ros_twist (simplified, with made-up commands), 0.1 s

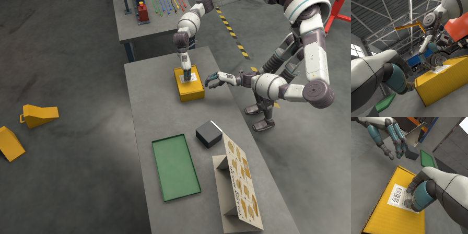R 743 77 898, 0 1 -100, 17 99 1, 22, tips 21 37 153, 30 79 155, 6 79 155. L 633 222 922, 77 -17 -62, -61 12 -79, 22, tips 22 -37 154, 33 -79 155, 9 -79 154. Base. Camera 1013 1292 2149, -7 -58 -81, -97 23 -8

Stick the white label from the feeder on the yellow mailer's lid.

right_twist: {linear: {x: -0.064, y: 0.004, z: 0.010}, angular: {x: 0.00, y: 0.00, z: 0.00}}
right_gripper: {position: 0.022}
right_thumb: {thumb_x: 0.000, thumb_y: 0.000, thumb_z: 0.000}
right_index: {index_x: 0.000, index_y: 0.000, index_z: 0.000}
right_middle: {middle_x: 0.000, middle_y: 0.000, middle_z: 0.000}
left_twist: {linear: {x: 0.000, y: 0.000, z: 0.000}, angular: {x: 0.00, y: 0.00, z: 0.00}}
left_gripper: {position: 0.022}
left_thumb: {thumb_x: 0.000, thumb_y: 0.000, thumb_z: 0.000}
left_index: {index_x: 0.000, index_y: 0.000, index_z: 0.000}
left_middle: {middle_x: 0.000, middle_y: 0.000, middle_z: 0.000}
cmd_vel: {linear: {x: 0.000, y: 0.000}, angular: {z: 0.00}}
